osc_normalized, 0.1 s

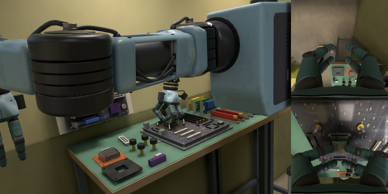R 424 45 34, 0 26 -97, -100 0 0, 18, tips 19 -17 109, 19 18 109, -19 12 106, -19 -13 106. L 293 582 151, 0 0 -100, 100 0 0, 29, tips 19 23 131, 19 -23 131, -19 -23 131, -19 23 131. Base. Camera -279 592 350, 81 -54 -22, -57 -82 -11

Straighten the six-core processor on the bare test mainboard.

[0.000, 0.000, -0.006, 0.000, 0.000, 0.000, 0.94, 0.000, 0.000, 0.000, 0.000, 0.000, 0.000, 0.000, 0.000, 0.000, 0.000, 0.000, 0.000, 0.000, 0.000, 0.000, 0.000, 0.000, 0.000, 0.47, 0.000, 0.000, 0.000, 0.000, 0.000, 0.000, 0.000, 0.000, 0.000, 0.000, 0.000, 0.000, 0.000, 0.000, 0.000]
